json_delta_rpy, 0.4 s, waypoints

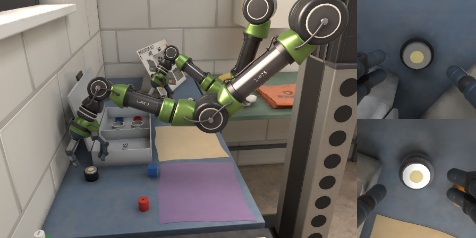R 485 -363 72, 0 0 -100, -87 -49 0, 65, tips 0 -42 145, 12 41 147, -12 41 147. L 730 136 76, -1 0 -100, 87 50 -1, 65, tips 0 42 145, 12 -40 146, -12 -40 146. Base. Camera 502 1003 594, -7 -91 -41, -100 8 -1

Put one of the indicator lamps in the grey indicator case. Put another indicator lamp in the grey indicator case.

{"right": {"position": {"x": 0.4, "y": 0.6, "z": -19.7}, "rotation": {"roll": -0.1, "pitch": 0.0, "yaw": 21.4}, "thumb": {"thumb_x": 0.0, "thumb_y": -0.3, "thumb_z": 0.0}, "index": {"index_x": 0.0, "index_y": 0.3, "index_z": 0.0}, "middle": {"middle_x": 0.0, "middle_y": 0.3, "middle_z": 0.0}}, "left": {"position": {"x": 1.2, "y": 1.0, "z": -32.9}, "rotation": {"roll": -0.1, "pitch": -0.7, "yaw": -0.5}, "grip": 0.52, "thumb": {"thumb_x": 0.0, "thumb_y": 0.5, "thumb_z": 0.0}, "index": {"index_x": 0.0, "index_y": 0.3, "index_z": 0.0}, "middle": {"middle_x": 0.0, "middle_y": 0.3, "middle_z": 0.0}}, "base": {"forward": 0.1, "left": 0.0, "turn_left": 0.0}}
